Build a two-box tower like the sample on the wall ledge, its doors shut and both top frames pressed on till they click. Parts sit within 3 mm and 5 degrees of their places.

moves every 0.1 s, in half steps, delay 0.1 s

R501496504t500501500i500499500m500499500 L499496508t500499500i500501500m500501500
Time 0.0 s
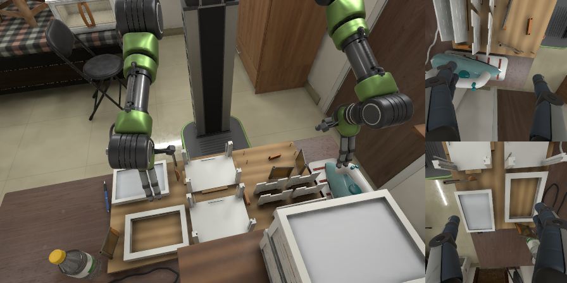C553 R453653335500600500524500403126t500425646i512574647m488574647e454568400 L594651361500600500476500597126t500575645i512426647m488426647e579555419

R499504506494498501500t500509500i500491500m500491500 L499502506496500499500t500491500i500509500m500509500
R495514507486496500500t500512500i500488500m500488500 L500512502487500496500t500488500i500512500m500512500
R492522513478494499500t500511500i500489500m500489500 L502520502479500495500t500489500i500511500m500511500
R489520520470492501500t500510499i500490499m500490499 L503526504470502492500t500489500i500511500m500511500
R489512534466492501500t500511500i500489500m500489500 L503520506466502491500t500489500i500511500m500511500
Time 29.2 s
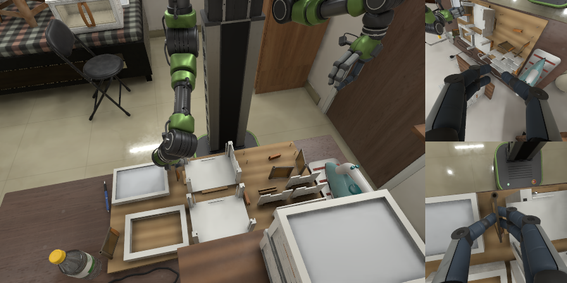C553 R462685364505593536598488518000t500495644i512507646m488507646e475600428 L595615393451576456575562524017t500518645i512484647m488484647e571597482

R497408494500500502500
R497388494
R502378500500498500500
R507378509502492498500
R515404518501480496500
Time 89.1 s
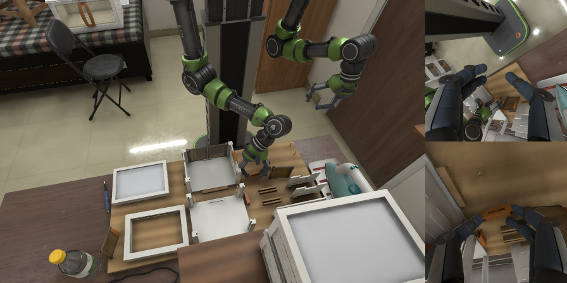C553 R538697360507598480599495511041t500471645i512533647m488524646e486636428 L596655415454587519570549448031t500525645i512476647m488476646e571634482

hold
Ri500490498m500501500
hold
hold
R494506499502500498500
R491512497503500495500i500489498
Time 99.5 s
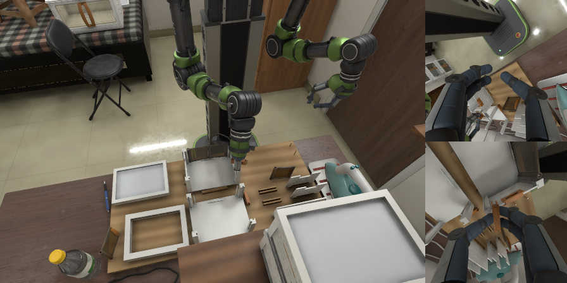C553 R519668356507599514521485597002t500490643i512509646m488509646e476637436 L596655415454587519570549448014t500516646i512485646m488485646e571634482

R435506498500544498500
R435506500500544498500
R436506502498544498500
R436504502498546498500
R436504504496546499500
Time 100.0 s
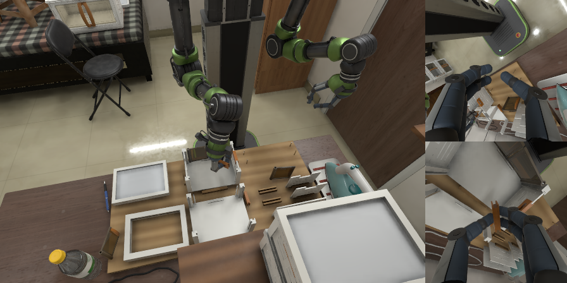C553 R505670356514599510552484584002t500490643i512509646m488509646e473637440 L596655415454587519570549448014t500516646i512485646m488485646e571634482

R436504504496546499500
R436504508496544499500t500529482i500472484m500472484
R436502508496544499500
R437502510496544501500
R437502512496544501500
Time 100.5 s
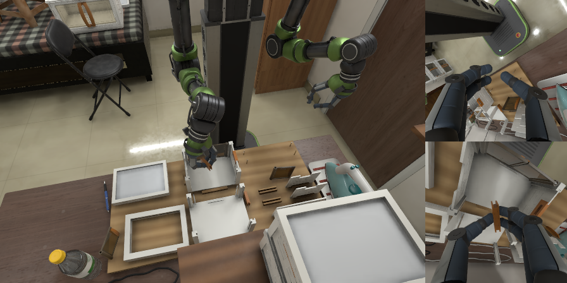C553 R491671356518598501577485562002t500490643i512509646m488509646e472637446 L596655415454587519570549448014t500516646i512485646m488485646e571634482

R437502514496544501500
R440502515494542501500
R446502514494540501500
R455500513496532503500
R469500509498522502500
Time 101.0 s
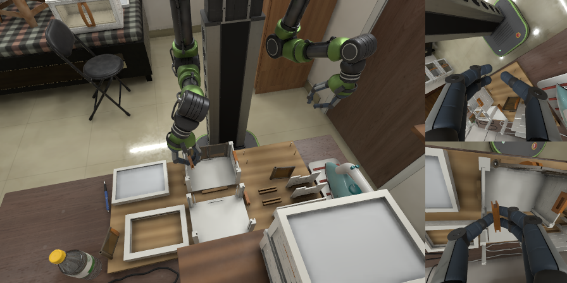C553 R478671358517598492593487533002t500490643i512509646m488509646e473636451 L596655415454587519570549448014t500516646i512485646m488485646e571634482

R479500507498514502500
R488500504498508500500
R494498503
R498498502500502500500
hold
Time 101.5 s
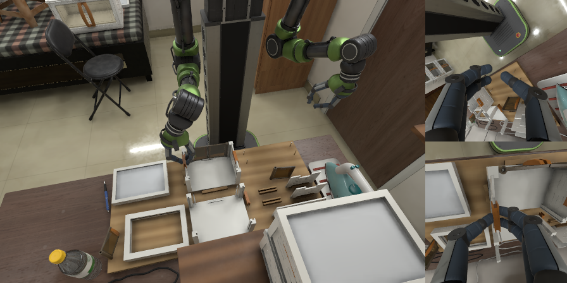C553 R473672359515598489597488522002t500490643i512509646m488509646e473636453 L596655415454587519570549448014t500516646i512485646m488485646e571634482

hold
hold
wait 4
R499506504498502498500
R499512508495504497500
R499516508
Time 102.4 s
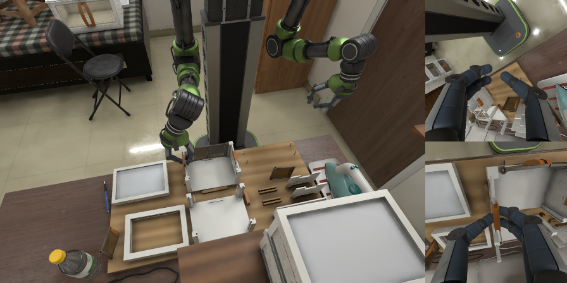C553 R473672360515598488597487522002t500490643i512509646m488509646e473636453 L596655415454587519570549448014t500516646i512485646m488485646e571634482

R499514506497502496500
R501512504t500529483i500472483m500472483
R500512502
R500508502
R499506504502500502500
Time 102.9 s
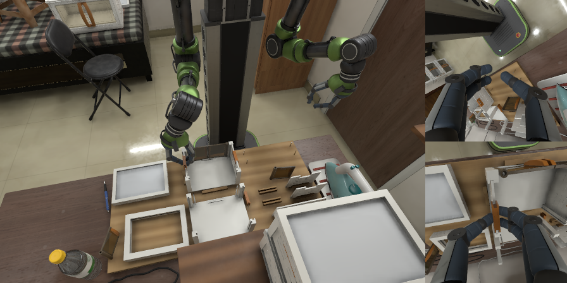C553 R473675360517598487597486520002t500490644i512509646m488509646e473635456 L596655415454587519570549448014t500516646i512485646m488485646e571634482

R499502504504500501500
R500502502506500501500
R500504500510500502500
R500506500512500502500
R500508498514500502500
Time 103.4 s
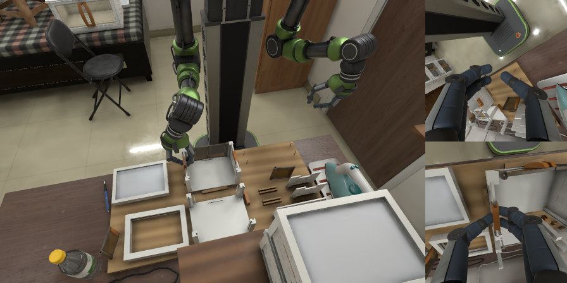C553 R473676361516598491597486520002t500490644i512509646m488509646e473636454 L596655415454587519570549448014t500516646i512485646m488485646e571634482

R500508498512500502500
R500510498510500502500
R502512498509500503500
R500512500
R500510502
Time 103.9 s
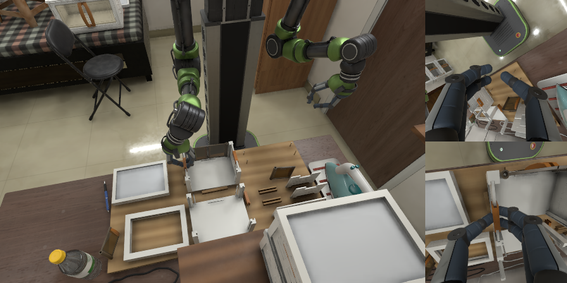C553 R473679360514599500597486518002t500490644i512509646m488509646e474637448 L596655415454587519570549448014t500516646i512485646m488485646e571634482

R500506502
hold
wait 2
Rt500522488i500478488m500478488 Lt500504500i500496500m500495500
Rt500508497i500492497m500492497 Lt500513500i500487500m500487500
Rt500499500i500501500m500501500 Lt500512500
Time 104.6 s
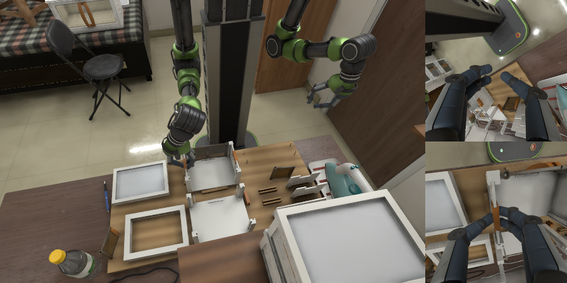C553 R473680360514599500597486518002t500490644i512509646m488509646e474637448 L596655415454587519570549448016t500517646i512484647m488484646e571634482

Rt500498500i500502500m500502500
Rt500498500i500503500m500503500
hold
hold
hold
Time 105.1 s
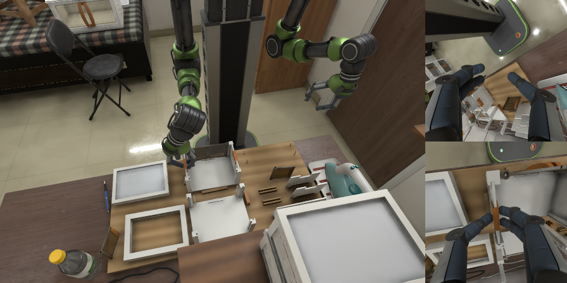C553 R473680360514599500597486518009t500486644i512512646m488512646e474637448 L596655415454587519570549448040t500529646i512472647m488472646e571634482

R498496500500500498500t500497500i500505500m500504500 L497500496
R492478503501498496500t500496501m500505500 L490504475
R483460505503498491500t500496501 L480508448500496500500
R461450510503496481500t500497501 L465510420500494500500
R437450514503494469500i500501500 L451510402500492500500
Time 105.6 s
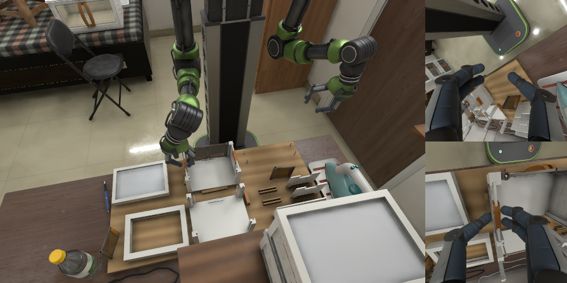C553 R472677361516599501597484519016t500483645i512517646m488517646e474637447 L595656411454587519571549449040t500529646i512472647m488472646e573635480

R417448523498490462500 L439508396500492502500
R405444529494488462500 L430506398500492502500
R406444533487486470500 L422502403498490500500
R414448533484486476500 L417500408498490500500
R434458530484488486500 L412496414496492501500
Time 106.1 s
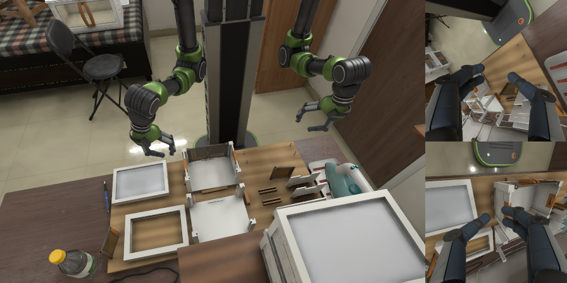C553 R455665365541591502588460526019t500481645i512518646m488517646e477637444 L581658388453586517573550454040t500529646i512472647m488472646e582637464

R453470523489490492500 L407494421496492501500
R474482514493494497500 L402492426496492501500
L397490433496492503500
L394488440496492503500
L389486446496492501500
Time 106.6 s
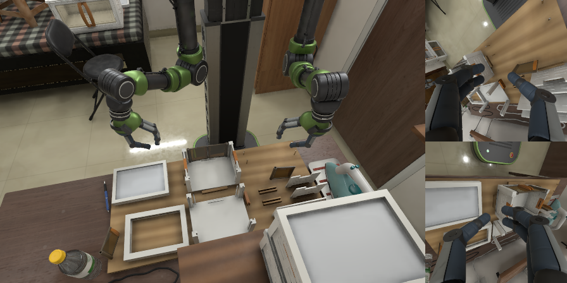C553 R445659369548588497583456536019t500481645i512518646m488517646e478637442 L560657370452587513576549457040t500529646i512472647m488472646e581636448

L385484453494494501500
L384484457494494501500
L385492461496494503500
L389504462500492500500
L411538461504494499500
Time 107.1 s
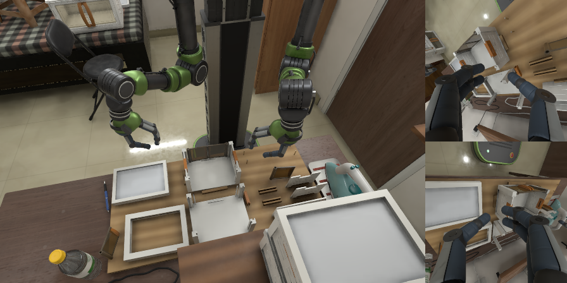C553 R445659369547588497583457535019t500481645i512518646m488517646e478637442 L535654359451587508578548460040t500529646i512472647m488472646e574633436

L437570459508494497500
L468594464512496496500
L492598473514496496500
L505584483512496498500
L511562490508496499500
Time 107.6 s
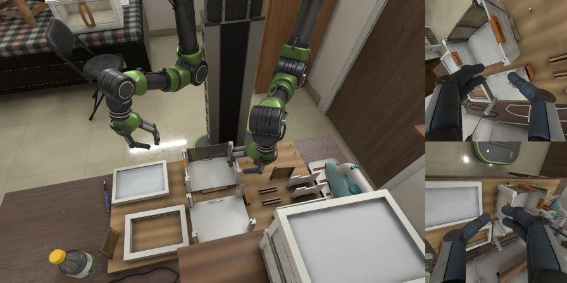C553 R445659369547588497583456535019t500481645i512518646m488517646e478637442 L521669350453587512581548466040t500529646i512472647m488472646e568630427

L508540497
L506524501
L504512501502500500500
hold
L502500502500500500500
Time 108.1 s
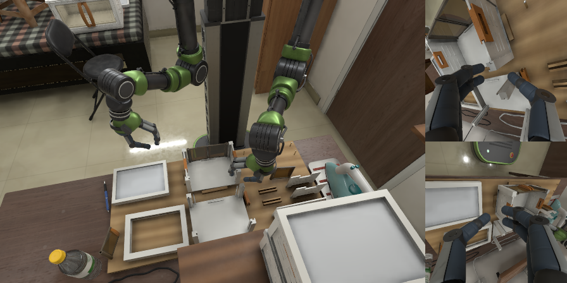C553 R445659369547588497583456535019t500481645i512518646m488517646e478637442 L523679349453587515582549470040t500529646i512472647m488472646e568629425

hold
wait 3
L500498502
hold
R502498502 L502498502
hold
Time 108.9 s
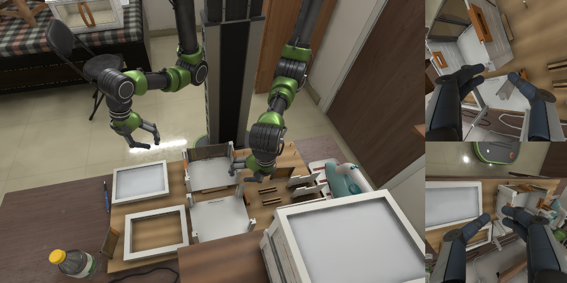C553 R445659369547588497583456535019t500481645i512518646m488517646e478637442 L523679348453587515582549470040t500529646i512472647m488472646e568629425

hold
L495512505
L487526506
L481538509
L479542507
L481536507
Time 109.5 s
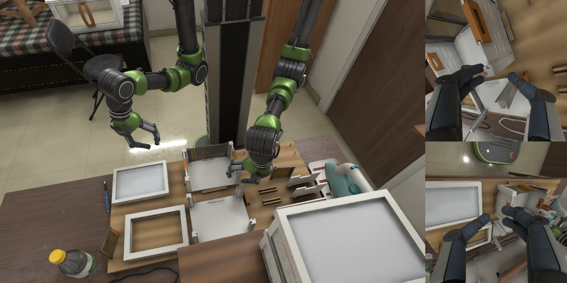C553 R445659369547588497583456535019t500481645i512518646m488517646e478637442 L520684349453587515582549470040t500529646i512472647m488472646e567629425

L487528506
L493514505
L497506509
L499500508
L500498510
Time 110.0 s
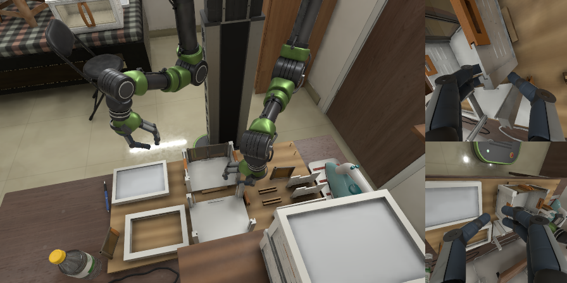C553 R445659369547588497583456535019t500481645i512518646m488517646e478637442 L518689350453587515582549470040t500529646i512472647m488472646e566629425

L499498508
L499500508
L501500508
L501500508
L501498506
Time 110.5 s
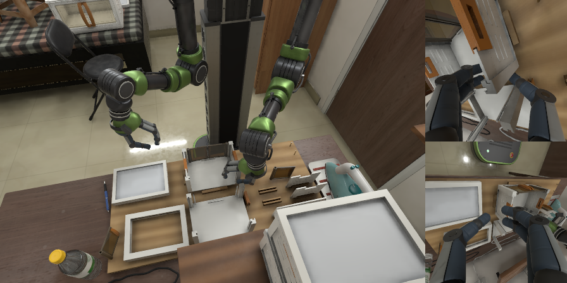C553 R445659369547588497583456535019t500481645i512518646m488517646e478637442 L517689352453587515582549470040t500529646i512472647m488472646e566629427

hold
hold
hold
L503494495
L508486489
L514466486
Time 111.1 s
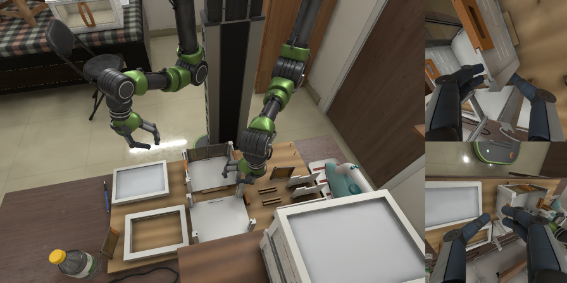C553 R445659369547588497583456535019t500481645i512518646m488517646e478637442 L518688351453587515582549470040t500529646i512472647m488472646e566629427

L520446487
L524432488
L525430490
L523434490
L519444493
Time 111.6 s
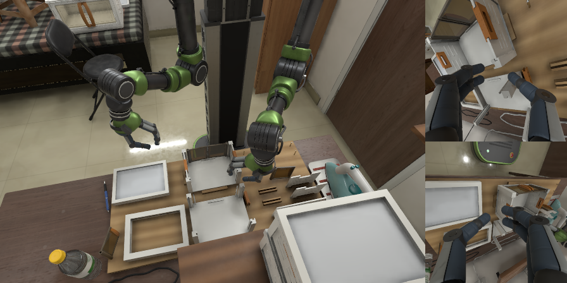C553 R445659369547588497583456535019t500481645i512518646m488517646e478637442 L522676348453587515582549470040t500529646i512472647m488472646e567629425

L514464496
hold
hold
hold
L510486496496506499500t500495500i500504500m500504500
L519476491491514497500t500488500i500512500m500512500
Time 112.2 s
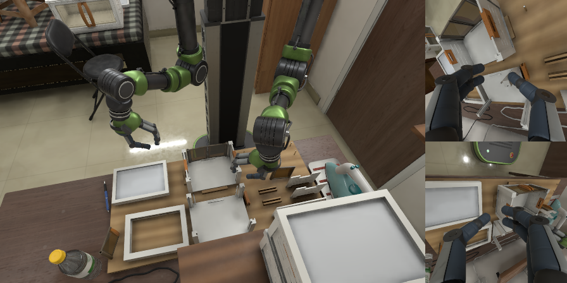C553 R445659369547588497583456535019t500481645i512518646m488517646e478637442 L524670347453587515582549470040t500529646i512472647m488472646e567628423

L530482485485524494500t500488500i500512500
L538500482482532491500t500495498i500504499m500504499
L544514481482536489500t500484494i500513496m500512496
L547518479482536487500t500495499i500504499m500503499
L549520478482534487500t500486495i500511497m500511497
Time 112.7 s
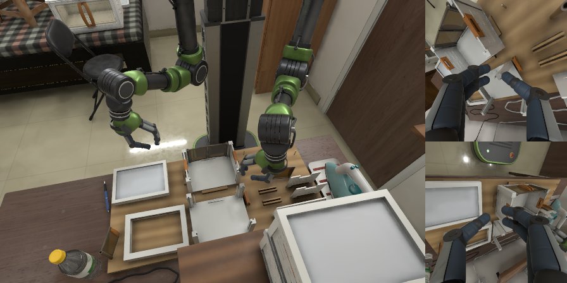C553 R445659369547588497583456535019t500481645i512518646m488517646e478637442 L529669344459590514578542453019t500518645i512482646m488482646e569628424

L550518480481534485500t500506503i500497502m500497502
L550518480483534482500m500497502
L550516480483534480500
L551514478483534480500
L551512478484534478500
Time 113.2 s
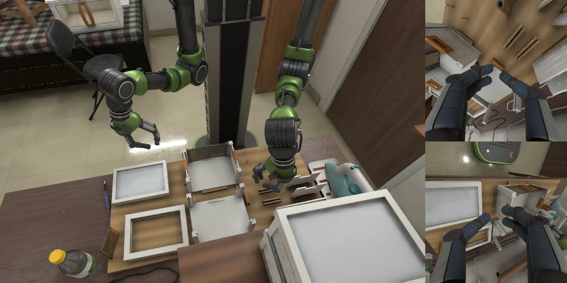C553 R445659369547588497583456535019t500481645i512518646m488517646e478637442 L541673338476596511564524427013t500515645i512486646m488485646e571630426

L553510478484532478500
L553508478484532476500
L553506478486530476500
L553504478486530474500
L553502478488530474500
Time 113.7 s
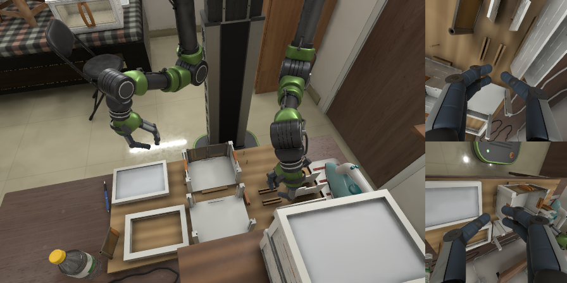C553 R445659369547588497583456535019t500481645i512518646m488517646e478637442 L552676333492600504548507412014t500516645i512485646m488485646e573631429

L552500480488530474500
L548498481488526476500
L540496484488522477500
L530496487491516483500
L521496493494512489500
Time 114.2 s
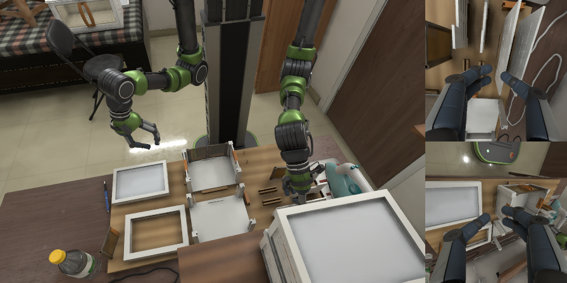C553 R445659369547588497583456535019t500481645i512518646m488517646e478637442 L565676328514599494526491404014t500516645i512485646m488485646e575632431

L514498496497508492500
L510498498
L506498499499502496500
hold
hold
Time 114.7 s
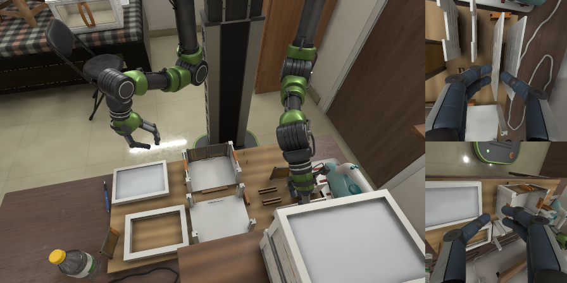C553 R445659369547588497583456535019t500481645i512518646m488517646e478637442 L568676326519598491519487403014t500516645i512485646m488485646e575632432

hold
hold
hold
L500500502
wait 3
L500514500
L502532498
L501546496
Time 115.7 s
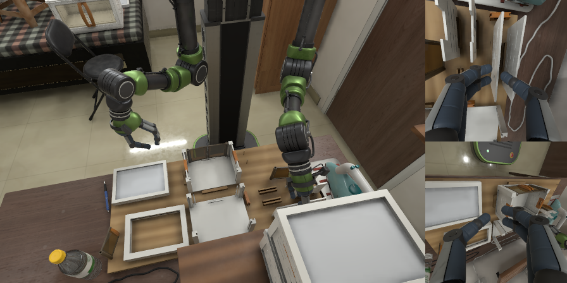C553 R445659369547588497583456535019t500481645i512518646m488517646e478637442 L568677326520598490519487403014t500516645i512485646m488485646e575632432

L501550496498502502500
L501544496
L502532498
L502518500
hold
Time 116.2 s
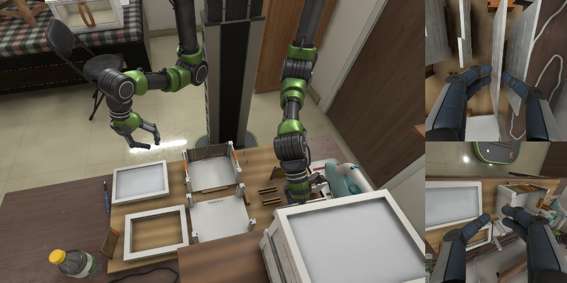C553 R445659369547588497583456535019t500481645i512518646m488517646e478637442 L568687324519598490518486403014t500516645i512485646m488485646e575632431

hold
Lt500496500i500504500m500504500
L500498502
Lt500496500i500505500m500505500
Lt500496500i500505500m500505500
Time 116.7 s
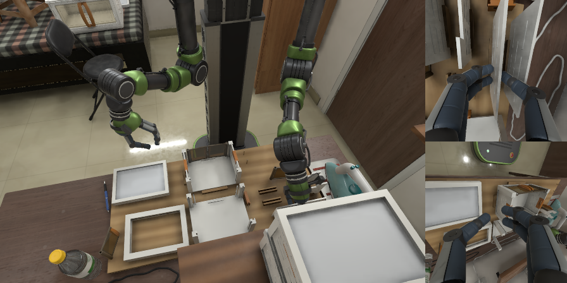C553 R445659369547588497583456535019t500481645i512518646m488517646e478637442 L568687324519598490518486403008t500513645i512488646m488488646e575632431

Lt500496500i500505500m500505500
Lt500496500i500505500m500505500
Lt500499500i500501500m500501500
Lt500487493i500510495m500510495
Lt500475484i500520489m500520489
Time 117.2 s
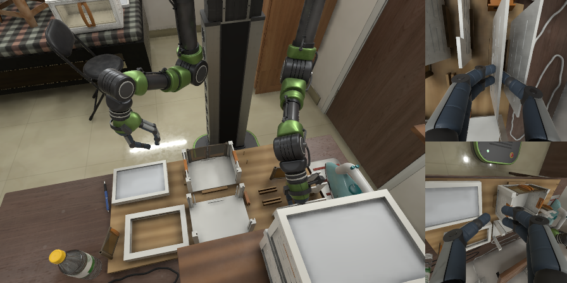C553 R445659369547588497583456535019t500481645i512518646m488517646e478637442 L568687324519598490518486403002t500511646i512492647m488492647e575632431

Lt500467477i500527484m500527484
hold
hold
Lt500470479
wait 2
L502474500
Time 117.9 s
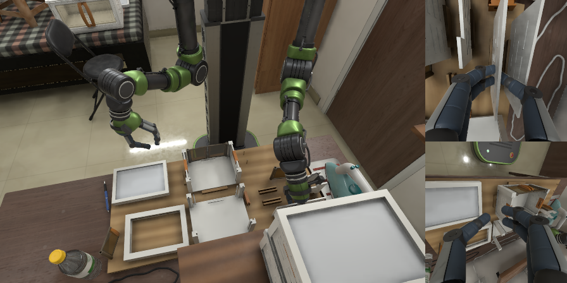C553 R445659369547588497583456535019t500481645i512518646m488517646e478637442 L568688324519598490518487403000t500508644i512493646m488493646e575632431

L500452500
L488438500500500500500
L470440503502500502500
L438448505507500503500t500472481i500527483m500527484
L410454506511498504500
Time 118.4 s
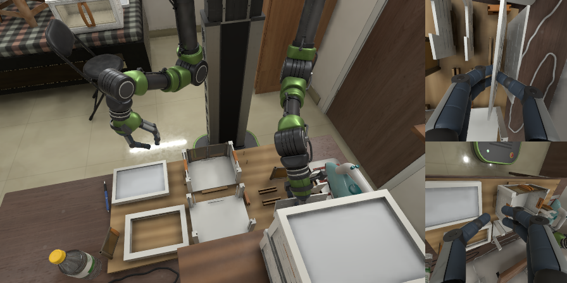C553 R445659369547588497583456535019t500481645i512518646m488517646e478637442 L566679324519598490518487403000t500507643i512493646m488493646e574632430

L390458511513498504500
L385458516513498504500
L384458524515498504500
L387456528515498506500
R503498504 L388454533515498504500
